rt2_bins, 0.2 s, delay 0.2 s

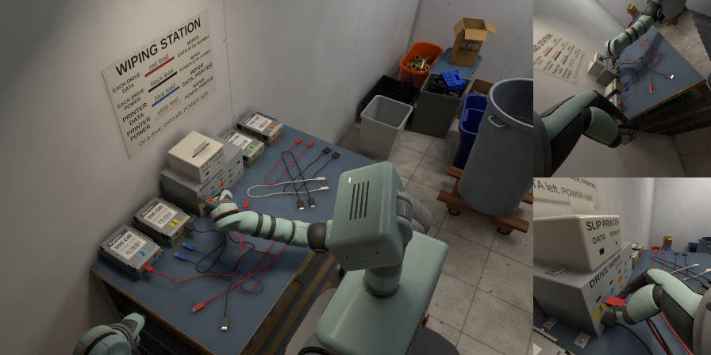R 617 -185 90, 74 0 -68, 1 -100 1, 3, tips 13 29 104, 13 51 105, 5 38 53. L 418 309 232, 15 8 -99, -42 91 0, 7, tips 13 -25 105, 13 -54 105, 5 -37 62. Base. Camera -32 483 1132, 38 -58 -71, -84 -55 0

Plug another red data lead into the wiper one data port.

0 128 128 128 128 128 128 255 128 128 128 128 128 128 128 128 128 128 128 128 128 128 128 232 128 128 128 128 128 128 128 128 128 128 128 128
